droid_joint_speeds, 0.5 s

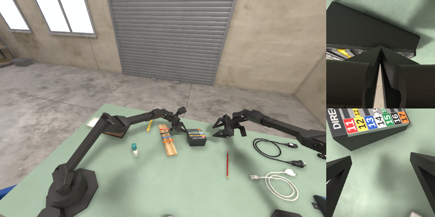R joints 20 24 91 40 56 96, 490 -197 84, 4 58 -81, 99 -10 -2, 66. L joints 37 52 56 57 53 -59, 493 -31 46, -5 -79 -60, 91 21 -35, 0. Camera -76 16 680, 77 15 -63, 19 -98 0

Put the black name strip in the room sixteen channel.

[0.00, 0.00, 0.00, 0.00, 0.00, 0.00, 0.00, -0.11, -0.39, 0.60, 0.06, -0.11, -0.30, 0.65]
